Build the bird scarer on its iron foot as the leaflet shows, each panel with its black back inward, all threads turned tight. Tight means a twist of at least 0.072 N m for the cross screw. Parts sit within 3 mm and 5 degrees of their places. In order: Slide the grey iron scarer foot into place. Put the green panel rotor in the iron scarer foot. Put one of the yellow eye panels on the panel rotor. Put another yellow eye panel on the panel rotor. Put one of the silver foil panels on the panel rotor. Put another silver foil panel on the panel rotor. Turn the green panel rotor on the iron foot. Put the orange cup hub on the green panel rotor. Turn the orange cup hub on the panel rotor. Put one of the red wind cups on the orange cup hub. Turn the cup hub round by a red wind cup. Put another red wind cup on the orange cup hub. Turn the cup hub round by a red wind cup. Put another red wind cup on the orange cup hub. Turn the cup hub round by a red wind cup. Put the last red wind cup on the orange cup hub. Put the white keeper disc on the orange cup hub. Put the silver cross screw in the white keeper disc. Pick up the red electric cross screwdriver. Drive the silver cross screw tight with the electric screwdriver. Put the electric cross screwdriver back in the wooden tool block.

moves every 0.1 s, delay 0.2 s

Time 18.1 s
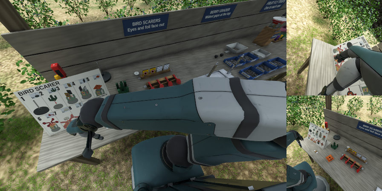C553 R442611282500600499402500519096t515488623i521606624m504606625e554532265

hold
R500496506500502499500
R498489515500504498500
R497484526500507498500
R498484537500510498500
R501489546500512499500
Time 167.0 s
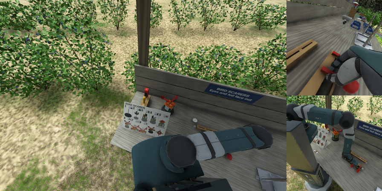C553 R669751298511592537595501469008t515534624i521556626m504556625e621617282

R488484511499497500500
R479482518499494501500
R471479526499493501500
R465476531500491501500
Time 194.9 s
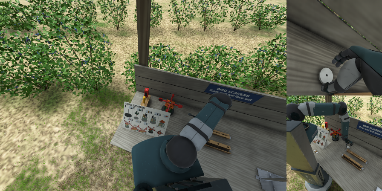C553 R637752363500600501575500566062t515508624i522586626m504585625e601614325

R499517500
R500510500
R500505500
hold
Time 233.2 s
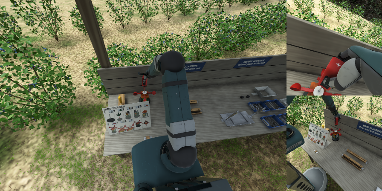C553 R504673427470595506523501597035t517521624i521571625m505572625e527562334

hold
R501506500
hold
hold
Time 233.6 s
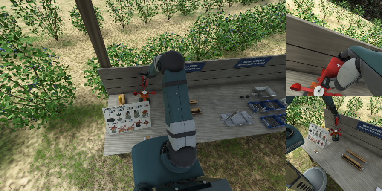C553 R504673427470595506522501597035t516521624i521571625m504572625e527562334

hold
hold
hold
hold
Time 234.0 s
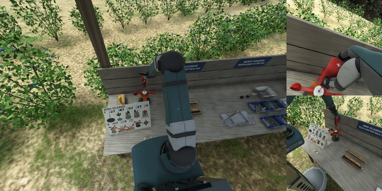C553 R504673427470595506522501597035t516521624i521571625m504572625e527562334

hold
hold
hold
R501506499
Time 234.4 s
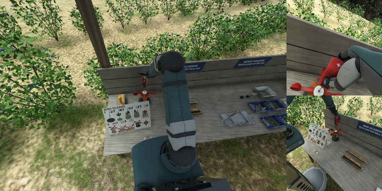C553 R504673427470595506522501597035t516521624i521571625m504572625e527562334

hold
hold
hold
hold
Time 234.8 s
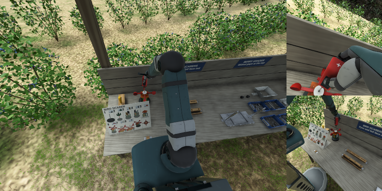C553 R504673427470595506522501597035t516521624i521571625m504572625e527562334

hold
hold
hold
hold
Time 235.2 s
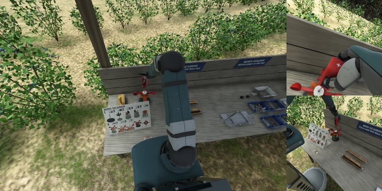C553 R504674427470595506522501597035t516521624i521571625m504572625e527562334

R501505500
hold
hold
hold
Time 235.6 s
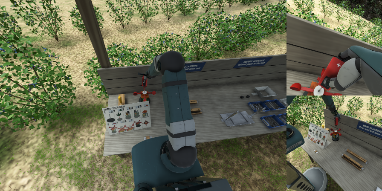C553 R504674427470595506522501597035t516521624i521571625m504572625e527562334

R501505500
hold
hold
hold
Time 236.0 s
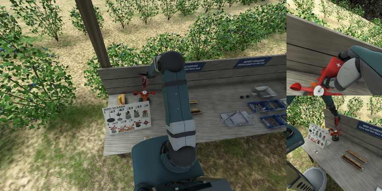C553 R504674427470595506523501597035t516521624i521571625m504572625e527562334

hold
hold
R501504500
hold
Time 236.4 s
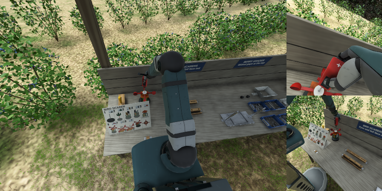C553 R504674427470595506522501597035t515521624i521571625m504572625e527562334

hold
hold
R502505500
Rt509541484i499474490
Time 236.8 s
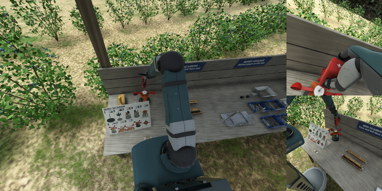C553 R503674427470595506522501598035t511521624i521570625m505573625e526562334

hold
Rt517540485i498475491m499480492
R506506502501501500500
Rt525539485m498478491
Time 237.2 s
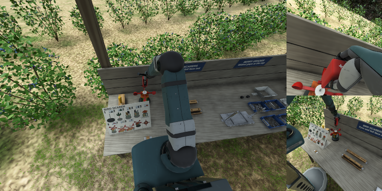C553 R503674427470595505521501598034t500523622i523568625m506575626e526562334

hold
Rt527540485
hold
Rt528541484
Rt529542484
hold
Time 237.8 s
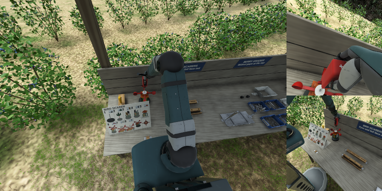C553 R502674427471596505520501598034t501522622i522568625m506575626e526562334

hold
hold
hold
hold
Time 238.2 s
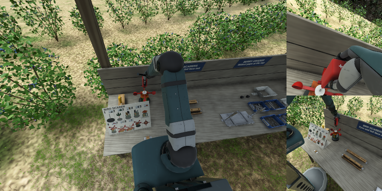C553 R502674427471596505520501598034t503522622i522568625m506575626e525562334

hold
Ri498475490
R508506502
hold
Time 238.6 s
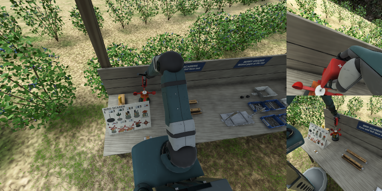C553 R502674427471595505520501598035t506521623i522569625m506574626e525562334

hold
hold
hold
hold
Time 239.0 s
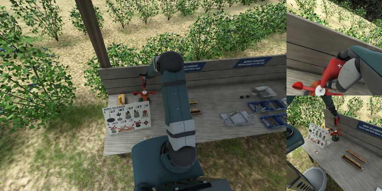C553 R502674427471595505520501598035t507521623i523569625m506574625e526562334

hold
R507506502500499498500t523537486i497478492m498484494
R506505502501495495500t520530491i497483494m498486495
R504504501501493493500t518524494i497487496m498488496
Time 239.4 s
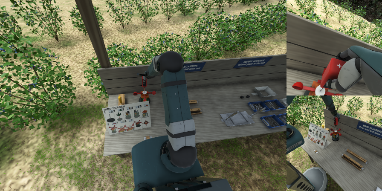C553 R502674427471596505520500598035t509521623i523569625m505574625e526562334

R503502501502491492500t515521496i498489497m499490497
R502501501502489491500t513518497i499490498m499491498
R501500500502488490500t511516498i499490498
R501499499502487489500t509515498i499491498m500493498
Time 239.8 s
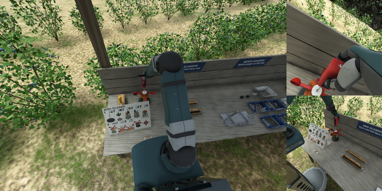C553 R501674426481598504505497600037t513520624i520571625m503573625e525562334

R500498499503486489500t507514498
R500497499502489492500i500492498m501495498
R500495499502493495500t503513497
R501491500501496497500t500513497
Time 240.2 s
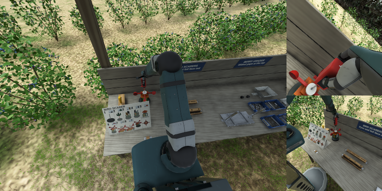C553 R500674425496600504484495599037t519519625i520571626m503571625e524562333

R501488500501498498500t499512498
R501492499t498512498m500497499
Rt498512498
Rt498512498
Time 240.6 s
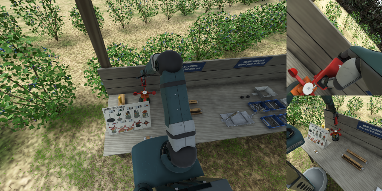C553 R501671425500600505479495598037t521519625i520572625m503570625e524560332

Rt498512498m501497499
R500497500t498515497i500490498m501496499
R497491500500499500500t498523494i500485496m501493498
R491485500501499501500t499527492i500482495m500491497
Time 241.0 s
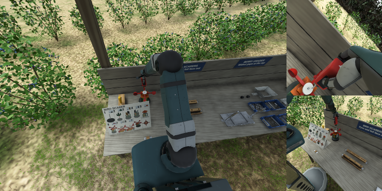C553 R501671425500600505479495598037t519519625i520572625m503571625e524560331

R479485501502498502500t499528492
R467489502503498503500
R454494503503496504500
R445498504503496505500
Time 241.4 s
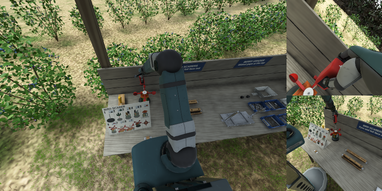C553 R496666426498600507477493597036t517520624i521571625m503571625e523558330

R441505503502496505500
R441512502501496505500
R444521501499496504500
R447528500497496502500
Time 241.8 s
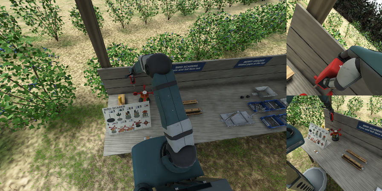C553 R472667428490599510472488595036t516520624i521571625m503571625e515563331

R451535500496496501500
R454539499496497501500
R460541498495498501500
R466539498495498500500t500527493m501490497
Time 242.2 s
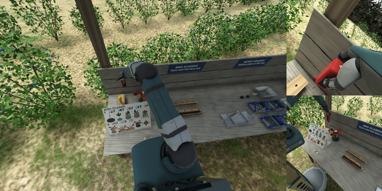C553 R452677428487599505467491594036t516520624i521571625m503571625e504576336

R478532499497499500500
R487524499
R496512499499500500500
R499503500500500500500
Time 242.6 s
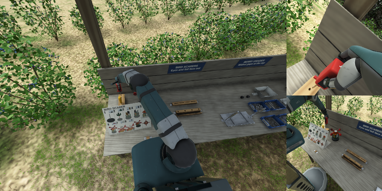C553 R437695427487599498464497593036t515520624i521571625m504571625e496594339

hold
hold
R500502499499501500500
R500505499
